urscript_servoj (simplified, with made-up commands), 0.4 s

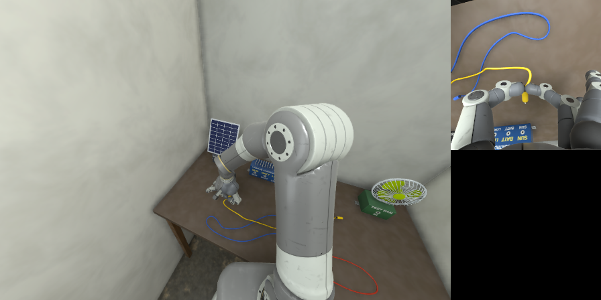R joints -10 21 15 124 -23 42 -32, 463 162 1056, 2 -3 -100, 59 81 -1, 1, tips 0 -15 158, 30 116 163, 0 9 161, -30 116 163. Torso joints 893. Base. Camera 25 160 1771, 76 2 -65, 3 -100 0
servoj([-0.1722, 0.3601, 0.2565, 2.1657, -0.3977, 0.7303, -0.5498])
rq_move(254)
set_thumb([0.000, -0.015, 0.158])
set_index([0.030, 0.116, 0.163])
set_middle([0.000, 0.009, 0.161])
set_ring([-0.030, 0.116, 0.163])
set_torso([0.893])
set_base([0.000, 0.000, 0.0000])

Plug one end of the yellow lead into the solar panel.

servoj([-0.2900, 0.5317, 0.2654, 1.9039, -0.4694, 0.8441, -0.5184])
rq_move(255)
set_thumb([0.000, -0.011, 0.156])
set_index([0.030, 0.117, 0.163])
set_middle([0.000, 0.003, 0.157])
set_ring([-0.030, 0.117, 0.163])
set_base([0.000, 0.000, -0.0001])
